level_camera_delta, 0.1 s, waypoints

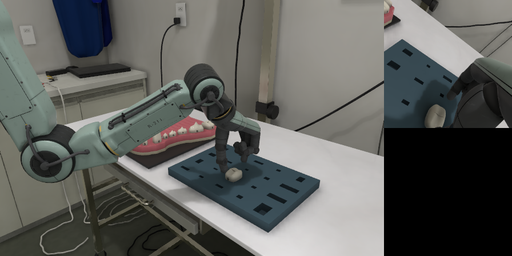R 103 375 681, 0 100 0, 77 0 64, 36, tips 20 18 149, 19 94 150, 8 52 90, -13 49 79. Camera 1209, -1 38 93, 100 3 0

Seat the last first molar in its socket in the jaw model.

R500511500500502500497t500503500i501498500m500500500r500500500
